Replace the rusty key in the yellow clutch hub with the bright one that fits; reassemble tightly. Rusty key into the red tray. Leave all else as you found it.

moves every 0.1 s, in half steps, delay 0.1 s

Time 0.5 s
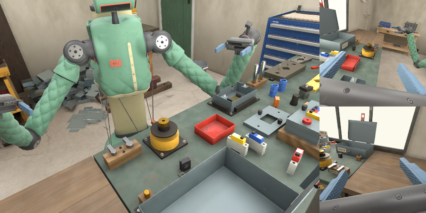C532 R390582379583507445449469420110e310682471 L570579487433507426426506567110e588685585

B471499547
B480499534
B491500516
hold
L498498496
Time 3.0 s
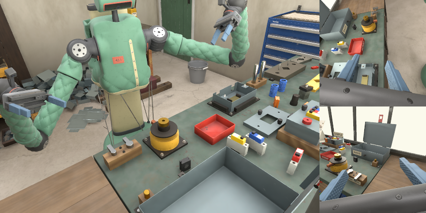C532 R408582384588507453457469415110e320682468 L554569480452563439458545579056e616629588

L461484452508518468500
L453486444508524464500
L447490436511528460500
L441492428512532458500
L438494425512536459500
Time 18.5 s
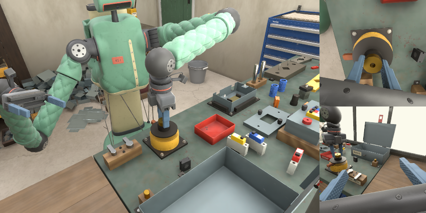C532 R408582385588507453457469415110e319682468 L494611398500600500542500409046e568550502

hold
hold
hold
L501498502500530500500
L502498504500562500500
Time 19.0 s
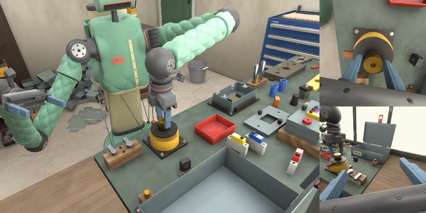C532 R408582384588507453457469415110e319682468 L494611398500600500537500407047e568550502

L502498504500586500500
L501496502500600500500
L501498502500608500500
L502498504500608500500
L502498504500608500500e498526490
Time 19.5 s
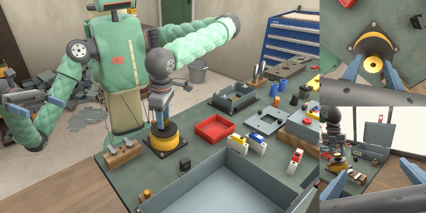C532 R408582384588507453457469415110e319682468 L494611398500600500447501415047e569557500

L502496504500608500500
L499496503498610501500
L501498502501610502500
L501498502500610500500
L501496502500608500500
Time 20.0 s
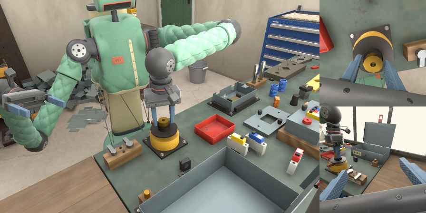C532 R408582384588507453457469415110e319682468 L494611398500600500400500503047e570563499

L502496504500606500500e493520490
L502498504500608500500
L502496504500608500500
L499496503500608500500
L501498502500610500500
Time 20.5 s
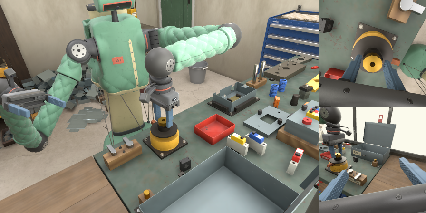C532 R408582384588507453457469415110e319682468 L494611398500600500450500587047e571567499

L501498502501608502500e493520490
L502498504501606502500
L502496504500610500500
L502498504500610500500
L499496503500608500500
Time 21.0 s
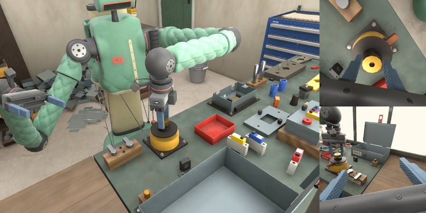C532 R408582384588507453457469415110e319681468 L494611398500600500550500587047e571570498

L501498502500606500500
L501498502500608500500e491514491
L502496504500610500500
L500494504500606500500
L501496502500594500500
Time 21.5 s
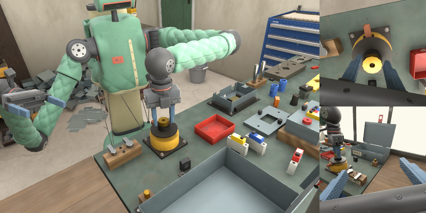C532 R408582384588507453457469415110e319681468 L494611398500600500600500502047e571573498

L501498502500570500500
L501498502500540500500
hold
L502496504500502500500
L500498504500500500460
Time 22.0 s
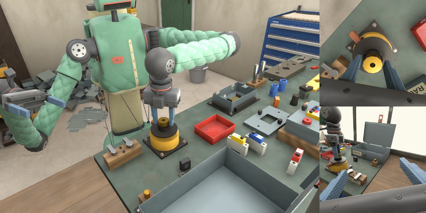C532 R408582384588507453457469415110e319681468 L494611398500600500595500468047e571574497

L502498504500500500460
L501498502500500500460
L501496502498500501464
hold
hold
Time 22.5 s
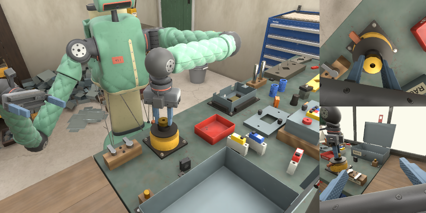C532 R408582384588507453457469415110e319681468 L494611398500600500595500468035e571574497

L501496502500494500500
L501496502500470500500
L501496502500442500500
L501496502500416500500e491494495
L501496502500398500500
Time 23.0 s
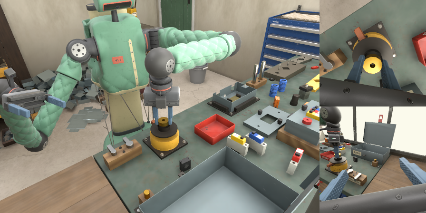C532 R408582384588507453457469415110e319682468 L494611398500600500600500508035e571573498

L502496504500392500500
L502496504500392500500
L502496504500392500500
L503496503500392500500
L503496503500392500500e491490495
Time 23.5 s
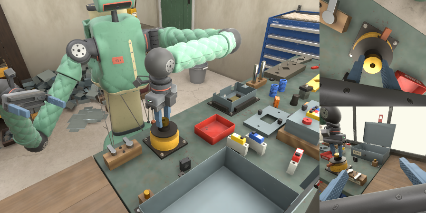C532 R408582384588507453457469415110e319682468 L494611398500600500545500589035e571571498

L503496503500390500500
L504496505500392500500
L504496505500392500500
L502496505500392500500
L502496505499390498500
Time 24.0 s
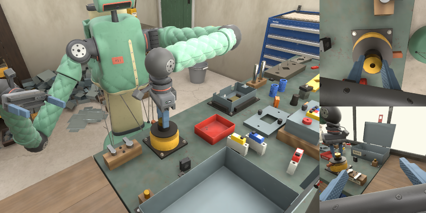C532 R408582384588507453457469415110e319682468 L494611398500600500446500584035e571567499

L502496505500390500500e488488492
L503496507500392500500
L503496507502392499500
L503496507502392499500
L501496508502392499500
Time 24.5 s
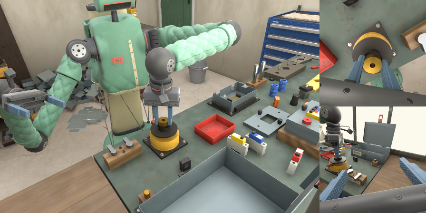C532 R408582384588507453457469415110e319682468 L494611398500600499400500496035e570562500

L501496508502392499500
L501496508502392499500e486484493
L501496506502392499500e484480494
L501496506503392501500
L501496506501392502500
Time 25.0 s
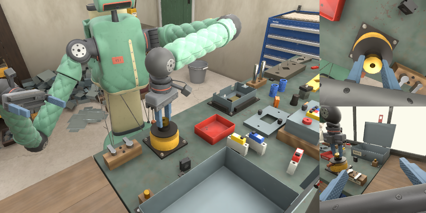C532 R408582385588507453457469415110e319682468 L494611398500600500452500412035e569556501

L501496506500390500500
L501496506500392500500
L498496505501408502500
L500496504500428500512
L500496504500460500500
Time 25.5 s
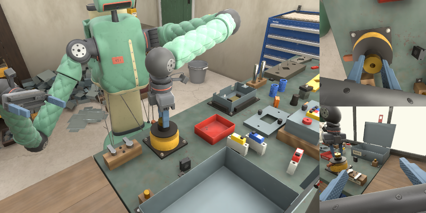C532 R408582384588507453457469415110e319681468 L494611398500600500539500408035e568551502

hold
L500496504500498500500
hold
L501498502
hold
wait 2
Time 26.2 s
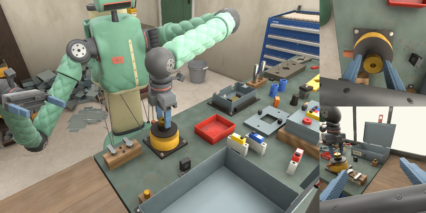C532 R408582384588507453457469415110e319682468 L494611398500600500545500411047e568551502

L499496503500530500500
L501496502500562500500
L502498504500586500500e497524488
L502498504501600502500
L502498504500606500500
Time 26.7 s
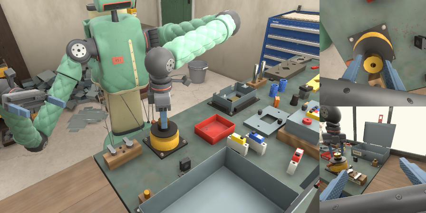C532 R408582384588507453457469415110e319681468 L494611398500600500486500401047e569554501

L501498502500608500500
L501496502500608500500
L502496504500608500500
L502496504498610501500
L501498502500608500500e496524491
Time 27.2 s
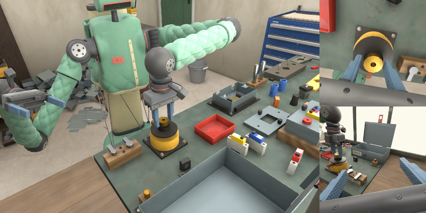C532 R408582384588507453457469415110e319681468 L494611398500600500408500461047e570561500

L501498502500610500500
L499496503500606500500
L502498504500608500500
L502498504500608500500
L502496504501608502500
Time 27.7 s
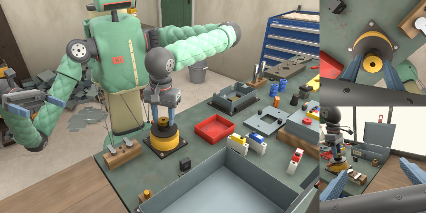C532 R408582384588507453457469415110e319681468 L494611398500600500420500560047e571565499

L501496502500608500500e490518487
L501498502500608500500
L499496503500610500500
L502498504500608500500
L502498504500608500500
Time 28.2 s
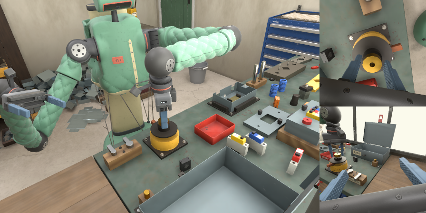C532 R408582384588507453457469415110e319681468 L494611398500600500511500599047e571569498

L501496502500606500500
L499496503500608500500e491514491
L500498504500610500500
L502496504500608500500
L501498502500610500500
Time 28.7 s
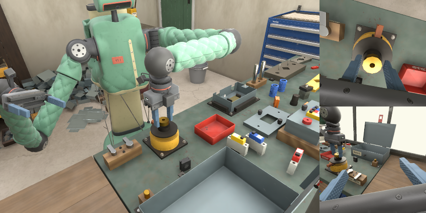C532 R408582384588507453457469415110e319681468 L494611398500600500591500542047e571572498

L501496502500606500500
L501498502500590500500
L502498504500572500500
L502496504500540500500
L502496504500514500500
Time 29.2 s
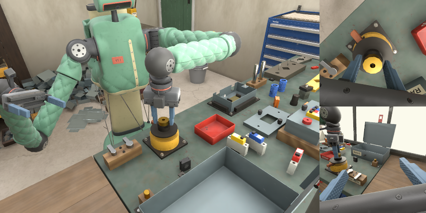C532 R408582384588507453457469415110e319681468 L494611398500600500595500469047e571575497

hold
L501496502500500500460
L501496502500498500460
L499496503500498500460
L502498504500500500490
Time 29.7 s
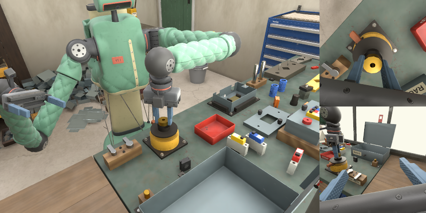C532 R408582384588507453457469415110e319681468 L494611398500600500595500469035e571575497

L502498504500496500490
L502498504500470500490
L502498504500440500500e490494493
L502498504500416500500
L502498504500400500500
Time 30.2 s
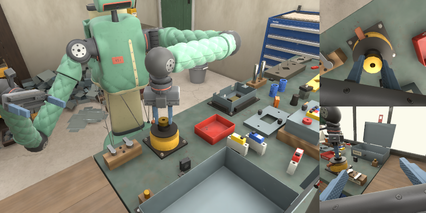C532 R408582384588507453457469415110e319682468 L494611398500600500600500509035e571573498

L502498504500394500500
L502498504500392500500
L502498504500390500500
L502498504500390500500
L502498504500390500500e491490495
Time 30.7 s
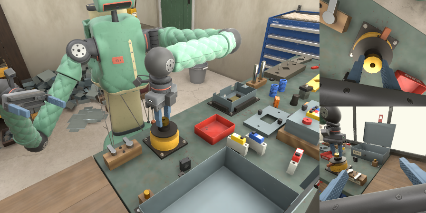C532 R408582384588507453457469415110e319682468 L494611398500600500545500589035e571571498

L502498504500388500500
L502498505500388500500
L502498505500390500500
L502498505500392500500
L502498505500392500500
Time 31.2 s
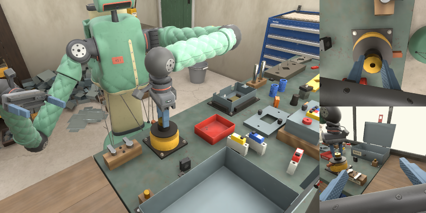C532 R408582384588507453457469415110e319681468 L494611398500600500446500584035e571567499

L502498505500388500500e492490497
L502498505500390500500
L502498505500390500500
L502498505500392500500
L501498506500392500500
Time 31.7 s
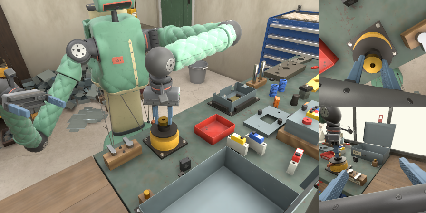C532 R408582384588507453457469415110e319682468 L494611398500600500400500496035e570562500

L501498506500392500500e489486496
L501498506500388500500
L501498506500390500500
L501498506500390500500
L501498506500390500500
